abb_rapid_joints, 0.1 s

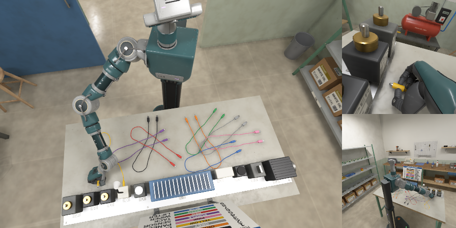R joints 55 38 -91 66 21 -62 146, 638 -313 -4, 40 9 -91, 22 -98 0, 1, tips 18 34 106, 19 57 107, 7 44 68, -9 40 60, -20 39 54. Torso joints 806. Base. Camera 597 105 1142, -38 -6 -92, -18 98 1
MoveAbsJ [54.5,38.2,-91.5,66.1,21.4,-62.4,145.6], vmax, fine, tool0;
g_MoveTo 1.0;
Set_thumb [18.1,34.3,105.7];
Set_index [18.6,56.6,107.4];
Set_middle [6.7,44.1,68.1];
Set_ring [-9.4,39.8,60.2];
Set_little [-20.4,39.0,54.5];
Set_torso [806.1];
Set_base [0.0,0.0,0.0];

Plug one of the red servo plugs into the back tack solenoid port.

MoveAbsJ [54.9,38.9,-91.3,67.3,21.6,-63.0,145.3], vmax, fine, tool0;
g_MoveTo 0.0;
Set_thumb [19.1,42.8,101.6];
Set_index [20.6,47.1,102.8];
Set_middle [6.7,44.1,65.1];
Set_ring [-9.9,40.4,57.5];
Set_little [-20.4,39.0,52.7];
Set_base [-0.1,0.0,0.0];
